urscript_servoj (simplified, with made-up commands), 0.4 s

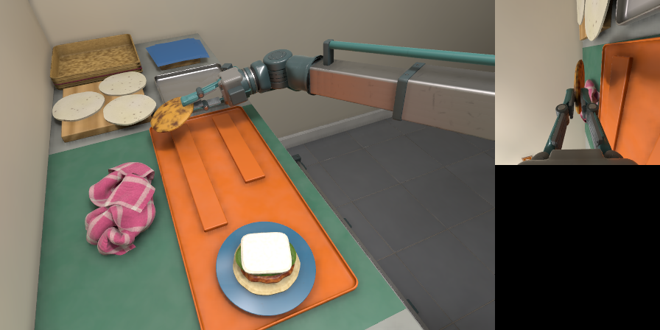R joints -25 79 166 163 82 -59 -6, 773 545 105, 8 97 -21, -2 -21 -98, 11. Torso joints 630. Camera 169 643 498, 66 -26 -71, -38 -92 -2
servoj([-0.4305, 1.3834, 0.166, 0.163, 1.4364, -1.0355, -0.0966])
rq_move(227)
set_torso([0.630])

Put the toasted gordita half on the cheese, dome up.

servoj([-0.4509, 1.3720, 0.138, 0.134, 1.4373, -1.0865, -0.1138])
rq_move(232)
